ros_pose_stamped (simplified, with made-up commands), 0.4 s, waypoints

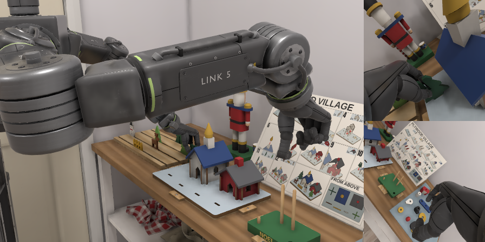R 501 -401 1047, 0 0 -100, 83 56 0, 24, tips 13 14 91, 14 65 91, 5 36 62, -9 34 55, -18 33 50. L 478 251 822, 13 -6 -99, -92 -39 -9, 3, tips 12 -32 105, 19 -48 106, 2 -48 105, -9 -36 47, -18 -35 43. Base. Camera 203 -954 1280, 19 94 -27, 98 -21 -4
right_pose: {position: {x: 0.5006, y: -0.4005, z: 1.0466}, orientation: {x: -0.468, y: -0.884, z: 0.002, w: 0.001}}
right_gripper: {position: 0.0244}
right_thumb: {thumb_x: 0.0132, thumb_y: 0.0135, thumb_z: 0.0910}
right_index: {index_x: 0.0135, index_y: 0.0648, index_z: 0.0911}
right_middle: {middle_x: 0.0054, middle_y: 0.0363, middle_z: 0.0619}
right_ring: {ring_x: -0.0086, ring_y: 0.0335, ring_z: 0.0554}
right_little: {little_x: -0.0181, little_y: 0.0327, little_z: 0.0497}
left_pose: {position: {x: 0.4776, y: 0.2510, z: 0.8217}, orientation: {x: -0.830, y: 0.553, z: -0.070, w: 0.009}}
left_gripper: {position: 0.0030}
left_thumb: {thumb_x: 0.0119, thumb_y: -0.0322, thumb_z: 0.1050}
left_index: {index_x: 0.0187, index_y: -0.0477, index_z: 0.1059}
left_middle: {middle_x: 0.0024, middle_y: -0.0480, middle_z: 0.1051}
left_ring: {ring_x: -0.0086, ring_y: -0.0363, ring_z: 0.0470}
left_little: {little_x: -0.0182, little_y: -0.0350, little_z: 0.0428}
base: {forward: 0.0000, left: 0.0000, turn_left: 0.000}

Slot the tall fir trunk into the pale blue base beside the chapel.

right_pose: {position: {x: 0.5004, y: -0.3998, z: 1.0471}, orientation: {x: -0.468, y: -0.884, z: 0.000, w: 0.004}}
right_gripper: {position: 0.0254}
right_thumb: {thumb_x: 0.0131, thumb_y: 0.0135, thumb_z: 0.0910}
right_index: {index_x: 0.0143, index_y: 0.0645, index_z: 0.0921}
right_middle: {middle_x: 0.0054, middle_y: 0.0365, middle_z: 0.0617}
right_ring: {ring_x: -0.0087, ring_y: 0.0345, ring_z: 0.0544}
right_little: {little_x: -0.0180, little_y: 0.0327, little_z: 0.0494}
left_pose: {position: {x: 0.4776, y: 0.2510, z: 0.8467}, orientation: {x: -0.828, y: 0.557, z: -0.065, w: 0.012}}
left_gripper: {position: 0.0169}
left_thumb: {thumb_x: 0.0119, thumb_y: -0.0213, thumb_z: 0.1038}
left_index: {index_x: 0.0187, index_y: -0.0565, index_z: 0.1053}
left_middle: {middle_x: 0.0020, middle_y: -0.0572, middle_z: 0.1047}
left_ring: {ring_x: -0.0086, ring_y: -0.0343, ring_z: 0.0490}
left_little: {little_x: -0.0182, little_y: -0.0340, little_z: 0.0458}
